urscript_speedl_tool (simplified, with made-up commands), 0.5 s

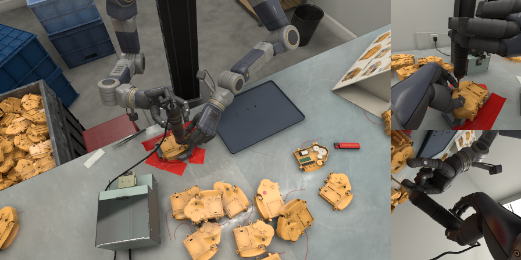R -77 550 357, 53 -11 -84, 84 2 54, 38, tips 18 22 125, 23 75 125, 7 73 125, -10 43 56, -22 42 51. L -62 683 377, -71 66 -26, -3 34 94, 13, tips 16 -27 125, 15 -66 125, 6 -43 74, -10 -41 67, -21 -39 60. Base. Camera 738, -4 86 51, 100 4 0

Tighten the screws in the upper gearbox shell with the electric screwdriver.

right: speedl(in_tool([-0.017, -0.112, -0.017, -0.01, -0.03, 0.02]), a=5)
right: rq_move(194)
right: set_thumb([-0.004, -0.005, 0.001])
right: set_index([-0.001, 0.003, 0.000])
right: set_middle([0.001, 0.002, 0.000])
right: set_ring([0.000, 0.000, 0.003])
right: set_little([0.000, 0.000, 0.000])
left: speedl(in_tool([0.000, 0.000, 0.001, 0.00, 0.00, 0.00]), a=5)
left: rq_move(198)
left: set_thumb([0.000, 0.000, 0.000])
left: set_index([0.000, 0.000, 0.000])
left: set_middle([0.000, 0.000, 0.000])
left: set_ring([0.000, 0.000, 0.000])
left: set_little([0.000, 0.000, 0.000])
set_base([0.000, 0.000, 0.000])
